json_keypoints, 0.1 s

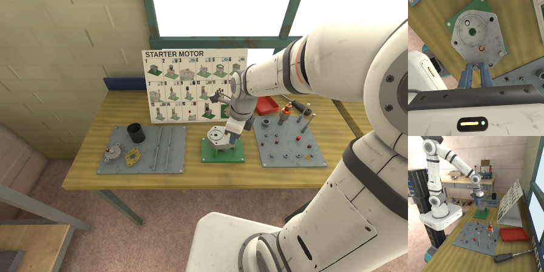R 389 154 106, -1 2 -100, 98 -20 -1, 16. Camera -3 167 605, 60 14 -79, 23 -97 0
{"arm": {"points": [389.4, 151.2, 226.1, 371.2, 157.4, 106.4, 406.0, 150.2, 106.0]}}

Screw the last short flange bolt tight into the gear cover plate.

{"arm": {"points": [388.6, 151.3, 226.5, 370.4, 149.0, 106.5, 404.8, 158.4, 106.4]}}
